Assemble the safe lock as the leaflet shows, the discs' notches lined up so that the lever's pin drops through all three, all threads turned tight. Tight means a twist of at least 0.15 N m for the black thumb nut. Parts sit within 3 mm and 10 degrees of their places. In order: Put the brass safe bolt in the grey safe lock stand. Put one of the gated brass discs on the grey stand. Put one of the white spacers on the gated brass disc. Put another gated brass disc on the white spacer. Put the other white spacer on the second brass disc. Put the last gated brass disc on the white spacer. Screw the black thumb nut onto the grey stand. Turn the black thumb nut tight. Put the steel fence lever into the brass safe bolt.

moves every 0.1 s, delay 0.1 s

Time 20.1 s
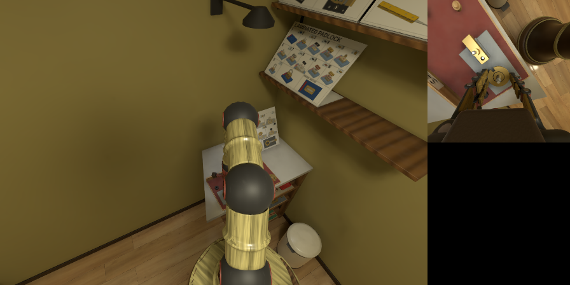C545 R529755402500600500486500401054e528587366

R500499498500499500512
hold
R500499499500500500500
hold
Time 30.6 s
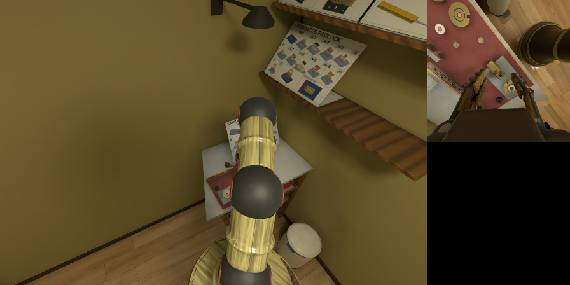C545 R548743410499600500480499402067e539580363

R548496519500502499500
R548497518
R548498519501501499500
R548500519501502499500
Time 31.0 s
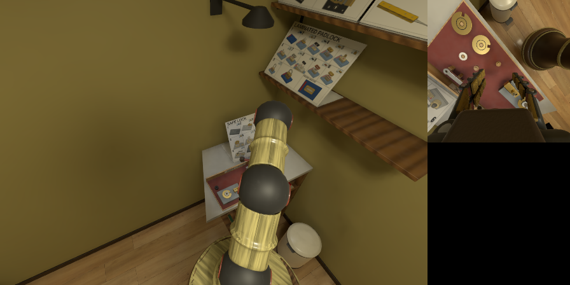C545 R567742418499600499478499402069e551584364

R548501519
R548503519500501499500
R547505519501501499500
R544510517501501499500
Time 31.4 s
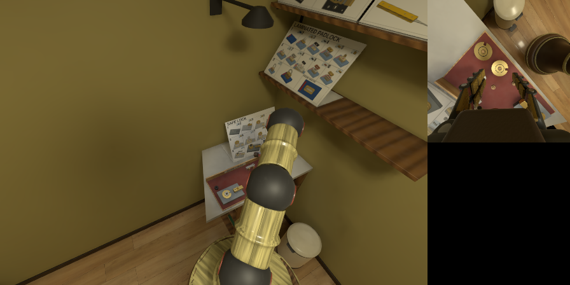C545 R590744428499600499476499403069e562592366

R538514514501502499500
R525515509
R512514504
R504509501
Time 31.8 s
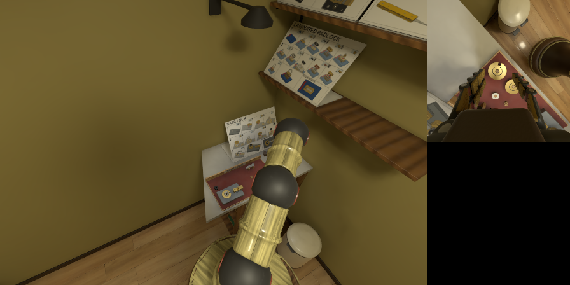C545 R604751433499600499474499403069e570604368

R501505499
R500502498
R500501498
hold
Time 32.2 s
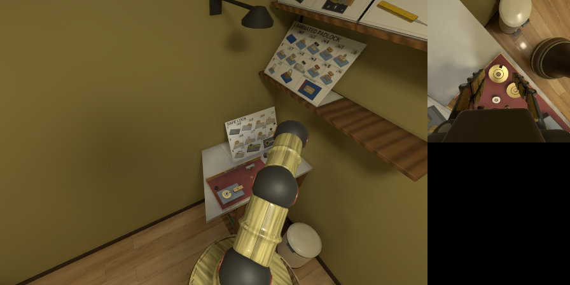C545 R605754433500600500474500403069e572607369

hold
hold
hold
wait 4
R499504498500499500500
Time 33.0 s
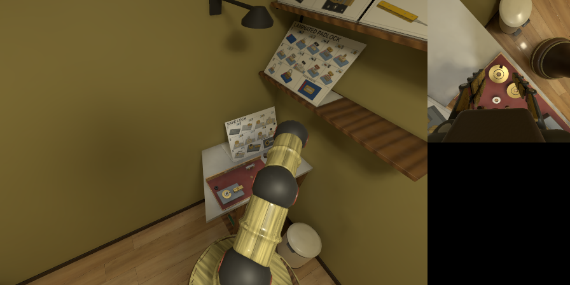C545 R605754433500600500474500403069e572607369

R499509498500498500500
R500511498
R500507500
R500504499
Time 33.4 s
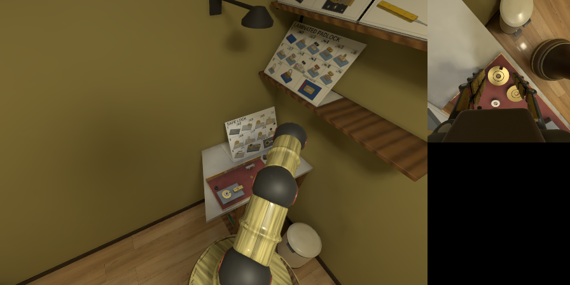C545 R605758433500600500476500403069e572610370

hold
hold
R500497498500500500475
hold
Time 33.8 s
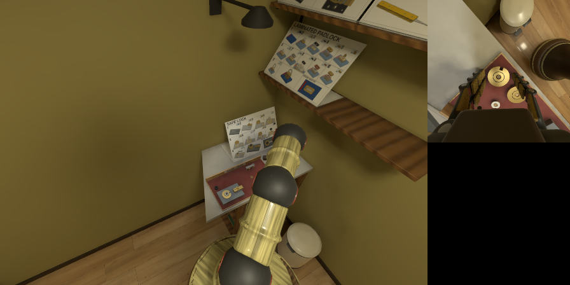C545 R605759433500600500476500403069e572611370

hold
hold
hold
hold
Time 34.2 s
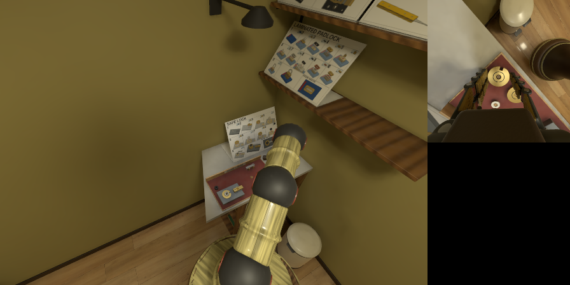C545 R605759433500600500476500403055e572611370

hold
hold
hold
hold
R499492499
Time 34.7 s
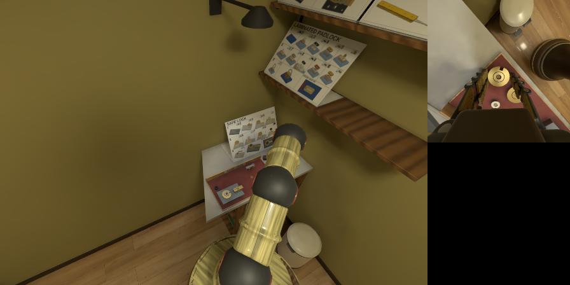C545 R605759433500600500476500403054e572611370

R497484498500498500500
R489474494500492500500
R478470488500487500500
R466472484500484500500
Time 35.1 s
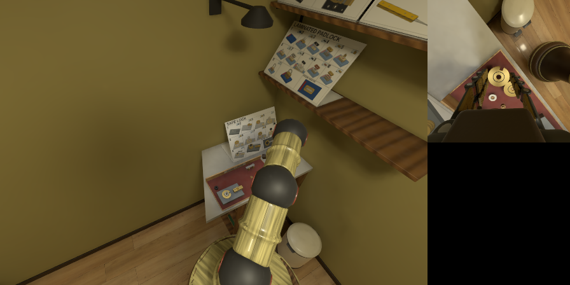C545 R601752432500600500484500401054e570606369

R457480481500483501500
R454487480499483501500
R454491479499482501500
R453494479499482500500
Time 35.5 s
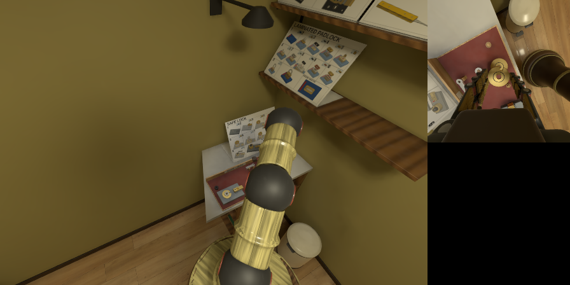C545 R583744425501600500510500400054e561592366

R452496479500482500500
R452498478500482501500
R453498478499482501500
R453498479499482501500
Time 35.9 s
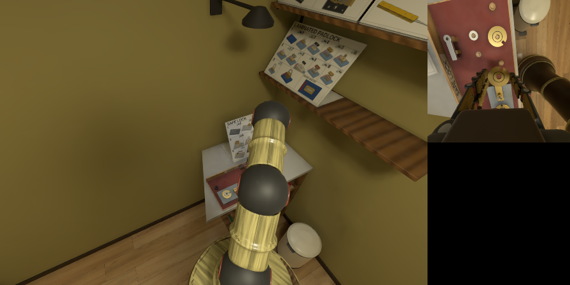C545 R562743416501600500537500407054e550584364

R452499479500482501500
R453499479500483501500
R455499479500483501500
R462499483500485501500
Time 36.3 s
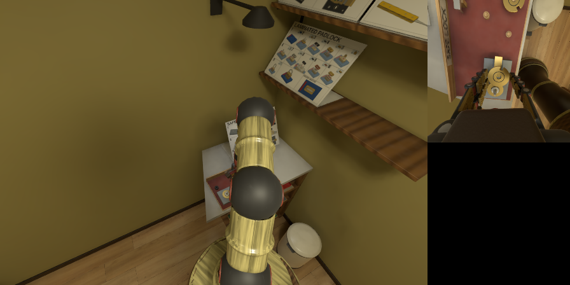C545 R542744407501600500560500420054e537580362

R470499486499489501500
R480500490499493501500
R488500494500496500500
R494500497
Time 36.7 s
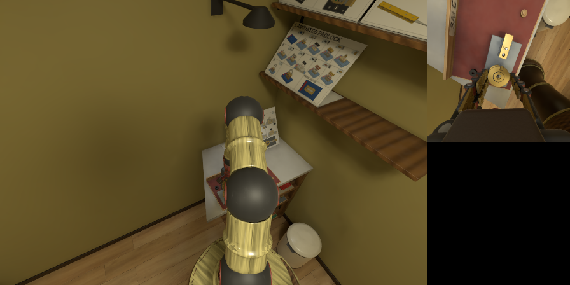C545 R530744402500600500572499430054e529578361

R498500498
R500500499500500501500
R500499499
hold
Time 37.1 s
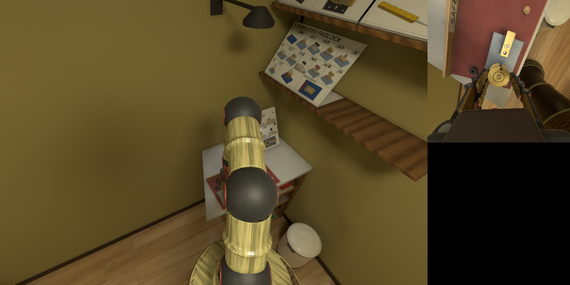C545 R529745402500600499572500431054e528579361

hold
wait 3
R500501499
R500504499
R500506499
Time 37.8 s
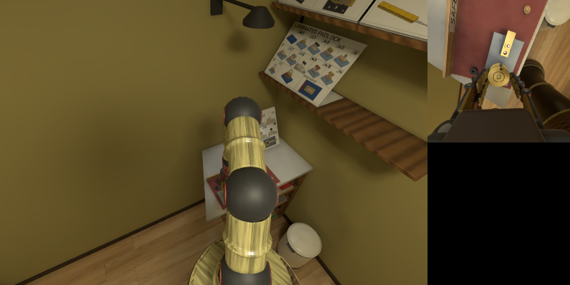C545 R529745402500600499572500431054e528580361

R500507498501499500500
R500508498
R500508498
R500507498
